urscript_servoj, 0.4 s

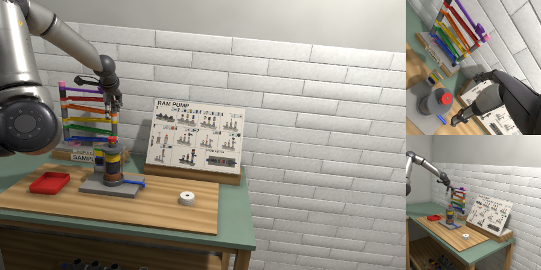R joints 151 -14 -42 115 -104 31 116, 473 -339 327, 0 0 -100, 92 -39 0, 81, tips 13 -11 103, 20 89 104, 5 90 105, -8 34 56. Torso joints 801. Base. Camera -514 -268 611, 86 -39 -34, -38 -92 9
servoj([2.6397, -0.2438, -0.7391, 2.0058, -1.8185, 0.5357, 2.0176])
rq_move(0)
set_thumb([0.013, -0.011, 0.103])
set_index([0.020, 0.089, 0.104])
set_middle([0.005, 0.090, 0.105])
set_ring([-0.008, 0.034, 0.056])
set_torso([0.801])
set_base([0.000, 0.000, 0.0000])

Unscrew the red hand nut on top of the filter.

servoj([2.6407, -0.2444, -0.7381, 2.0064, -1.8176, 0.5355, 2.0175])
set_thumb([0.013, -0.010, 0.103])
set_base([0.001, 0.008, 0.0195])
